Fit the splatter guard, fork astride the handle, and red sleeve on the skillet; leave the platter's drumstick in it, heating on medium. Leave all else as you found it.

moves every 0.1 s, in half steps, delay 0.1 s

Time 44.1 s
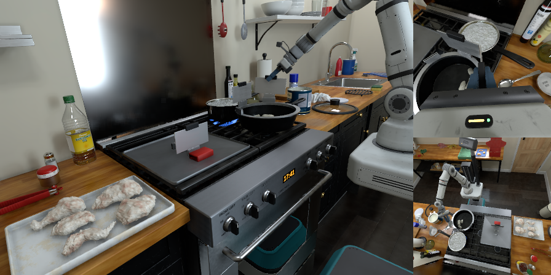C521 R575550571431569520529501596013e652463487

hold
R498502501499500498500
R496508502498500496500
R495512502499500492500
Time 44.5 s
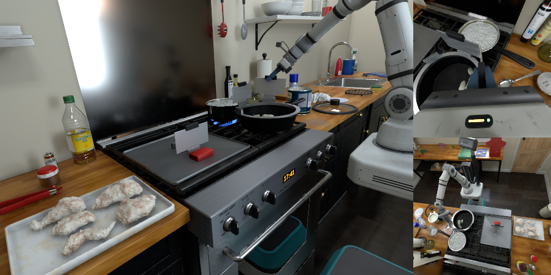C521 R574550571432570519529501596013e651464487

R494514501499500492500
R494514501499500492500
R496514500498500495500
R498512501
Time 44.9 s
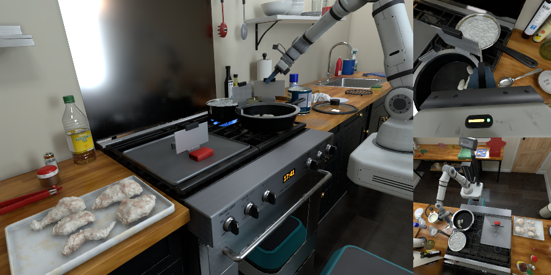C521 R573553571436574518529501596013e650465489

R500508500
hold
hold
hold
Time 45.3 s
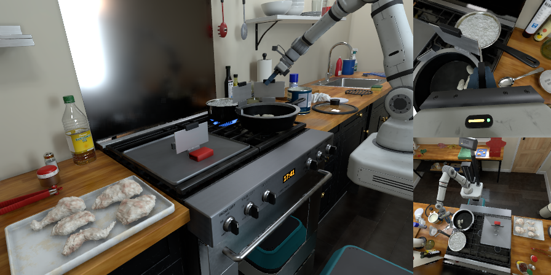C521 R573555571436574518529501596013e649465490

R500502500499500498520
hold
hold
hold
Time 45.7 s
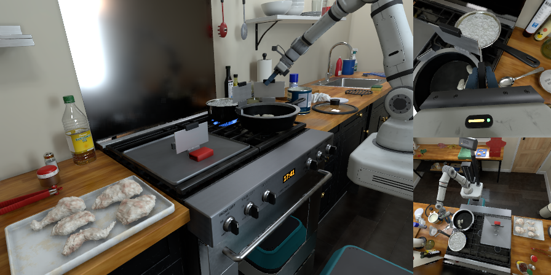C521 R573555571436575518529501596023e649465490

hold
hold
R502492499
R504478498
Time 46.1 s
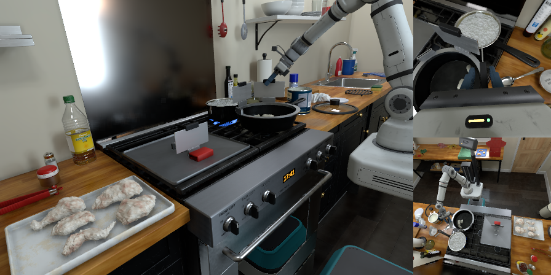C521 R573555571436575518529502596033e649465490

R506458493500498500500
R502442486500496500500
R485444467500492500500
R462458445500484500500
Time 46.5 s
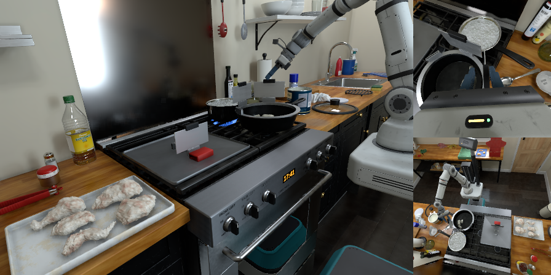C521 R573545569436575517527501596033e651463486

R439478422500476500500
R423494407500470500500
R415502400501468502500
R415504398501468502500
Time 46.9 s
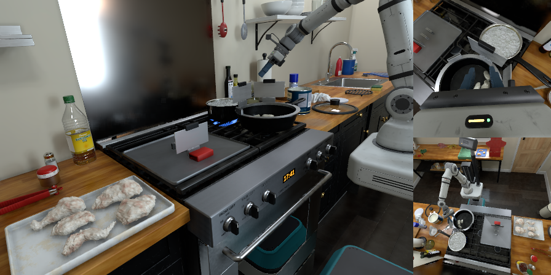C521 R560542552434575505509501600033e650462481

R416504397500468500500
R416504397500468500500
R416504397500468500500
R417504399499468503500
